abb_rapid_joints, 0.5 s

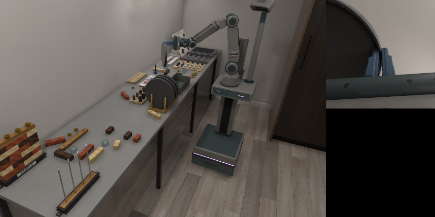R joints 83 5 16 123 -21 -39 105, 330 -523 458, 58 -81 -1, 0 -1 100, 5. Torso joints 520. Base. Camera 2143 308 980, -79 -36 -50, -43 90 3
MoveAbsJ [83.4,4.9,16.3,123.2,-20.6,-38.8,105.0], vmax, fine, tool0;
g_MoveTo 4.8;
Set_torso [519.8];
Set_base [0.0,0.0,0.0];

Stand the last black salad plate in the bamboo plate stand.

MoveAbsJ [89.7,5.5,14.2,119.6,-59.0,-52.0,133.4], vmax, fine, tool0;
g_MoveTo 0.3;
Set_base [-0.1,0.0,0.0];
